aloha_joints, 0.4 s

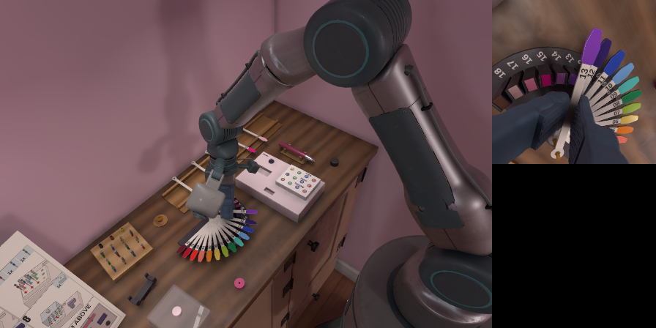R joints -6 33 109 19 48 -46, 509 107 63, -16 22 -96, -59 76 28, 7. Torso joints 217. Camera 112 413 768, 49 -48 -73, -74 -67 -6
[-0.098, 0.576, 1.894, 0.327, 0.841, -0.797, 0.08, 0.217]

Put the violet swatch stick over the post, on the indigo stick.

[-0.081, 0.595, 1.878, 0.364, 0.871, -0.837, 0.09, 0.217]
